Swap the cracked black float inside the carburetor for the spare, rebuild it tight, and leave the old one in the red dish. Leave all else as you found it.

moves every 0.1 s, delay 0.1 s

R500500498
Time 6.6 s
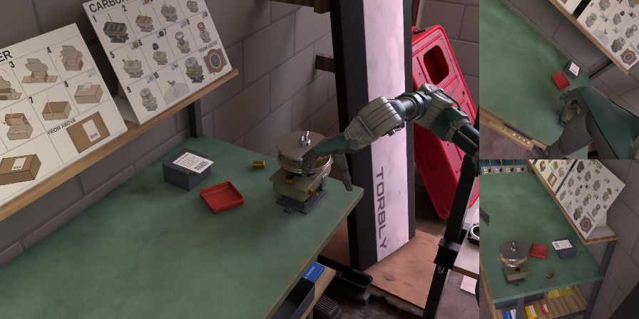C534 R546682497501600500417501556096t515488623i521606624m504606625r487607622l472604602e619657543

R500497498
R500492498e501493501
R501485499e501486501
R501479498e501481501
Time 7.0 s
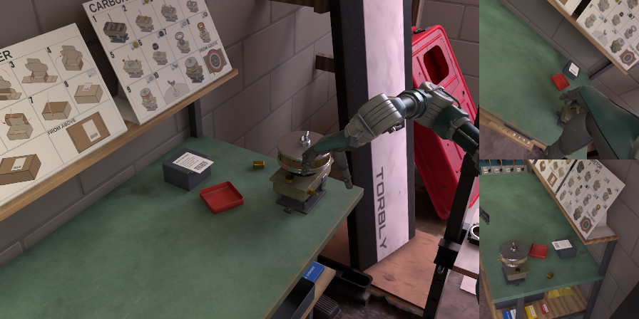C534 R546679497501600500417501556096t515488623i521606624m504606625r487607622l472604602e618655543

R501475498e500478500
R500473498e500477499
R500478499e500480500
R500481499e500481501
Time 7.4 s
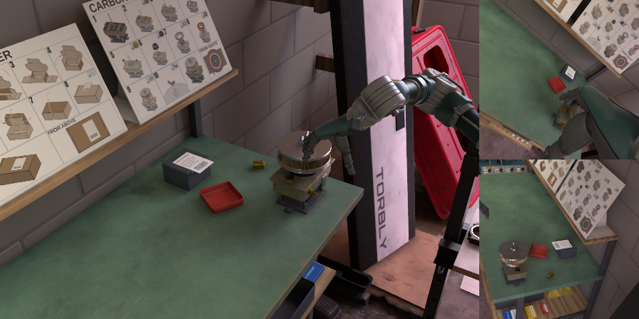C534 R546669497501600500417501556096t515488623i521606624m504606625r487607622l472604602e618645543

R500479499e501480501
R501480498e501480500
R501481498e500482500
R500480498e500482501
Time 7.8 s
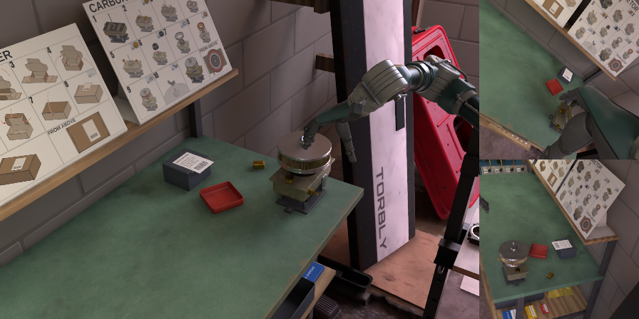C534 R546660497501600500417501556096t515488623i521606624m504606625r487607622l472604602e619637543

R500479498e500480501
R500481498e501480501
R501486498e501484502
R501492498e500492501
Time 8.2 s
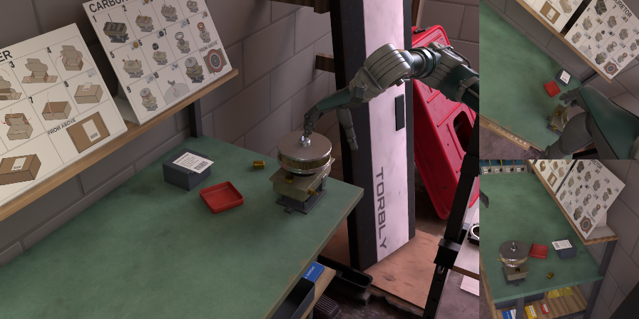C534 R546652497501600500417501556096t515488623i521606624m504606625r487607622l472604602e618628543

Re501498501
hold
hold
hold
R500499498 B501501500
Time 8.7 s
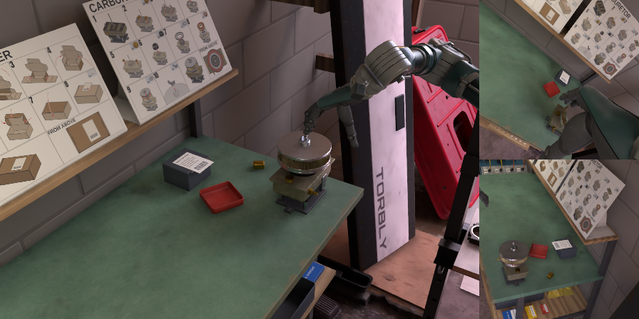C534 R546651497501600500417501556096t515488623i521606624m504606625r487607622l472604602e619625543

B504505499
B511513497
B518521496
B524529495
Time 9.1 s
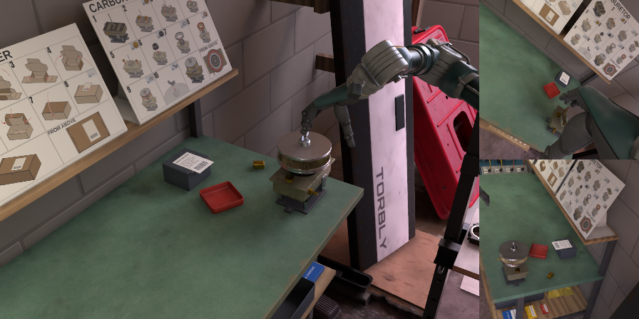C534 R543650496500600500417500556096t515488623i521606624m504606625r487607622l472604602e616625542

B530536494
B535542492
B538545491
B541548491
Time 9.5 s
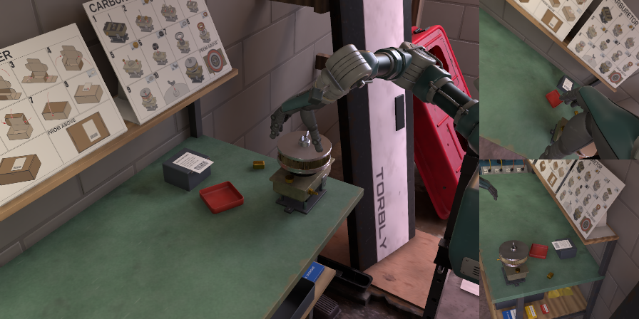C534 R523651492501600500419501558096t515488623i521606624m504606625r487607622l472604602e599625537

B543551490
B543552490
B542551490
B541549491
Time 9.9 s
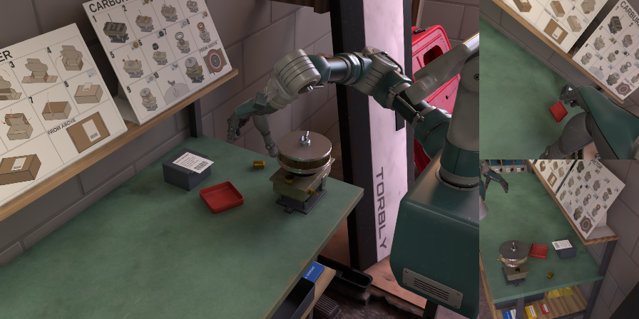C534 R497651488501600500420501560096t515488623i521606624m504606625r487607622l472604602e575625531

B539546491
B535541492
B531536493
B525530494
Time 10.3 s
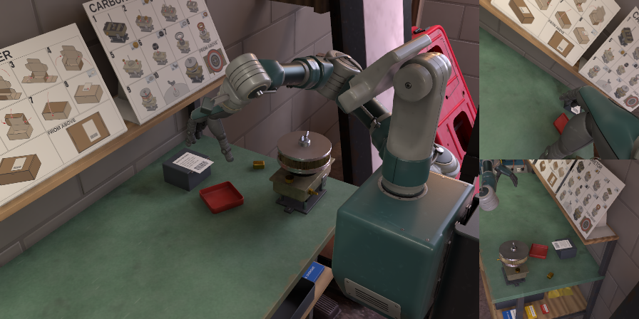C534 R474651485501600500422501562096t515488623i521606624m504606625r487607622l472604602e553625526

B519523496
B513515497
B506507499
hold
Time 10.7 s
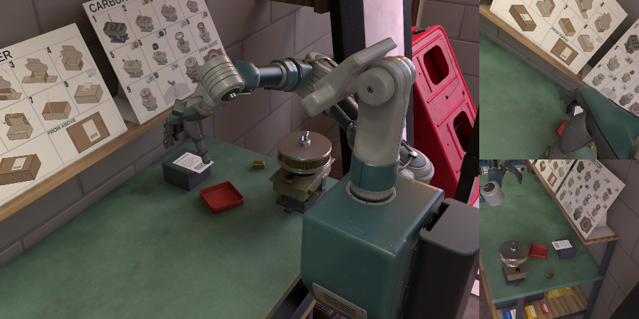C534 R463651484501600500423501563096t515488623i521606624m504606625r487607622l472604602e541625524

hold
hold
hold
hold
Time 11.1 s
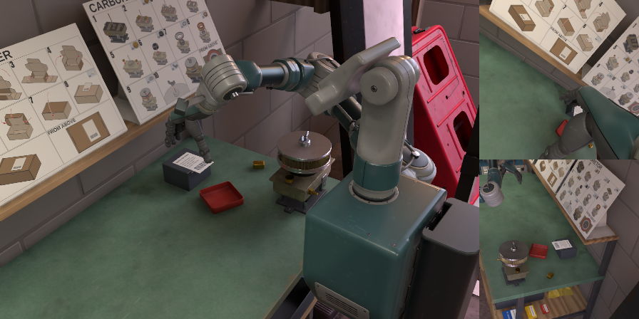C534 R464650484501600500423501563096t515488623i521606624m504606625r487607622l472604602e541625524

R499500498
hold
hold
R502498501490502503500
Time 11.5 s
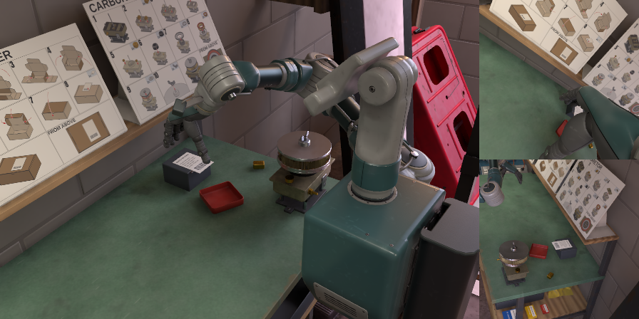C534 R464651484501600500423501563096t515488623i521606624m504606625r487607622l472604602e540625524

R504497504480504506500
R506498509474506507500
R507499510471506507500
R508500512470507507500
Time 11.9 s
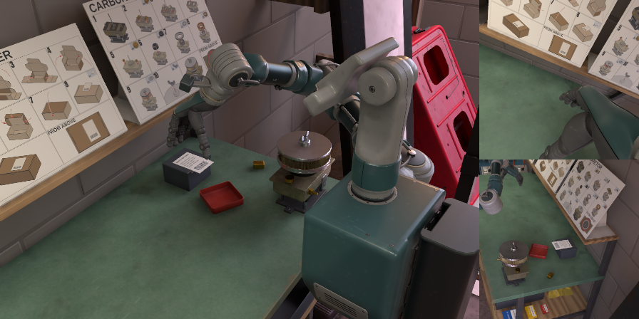C534 R465650486492595470426515566096t515488623i521606624m504606625r487607622l472604602e548632528

R508501514470509507500
R509503515471510506500
R510505516471511505500
R511507516471511504500
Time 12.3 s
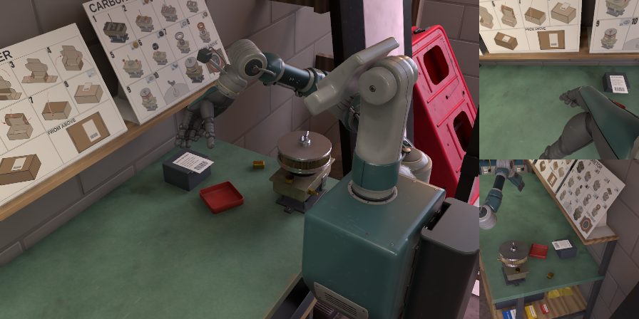C534 R468650491477571434433538564096t515488623i521606624m504606625r487607622l472604602e562645532

R510509515471512503500
R509510513471512502500
R508510510471512501500
R507510508471511499500
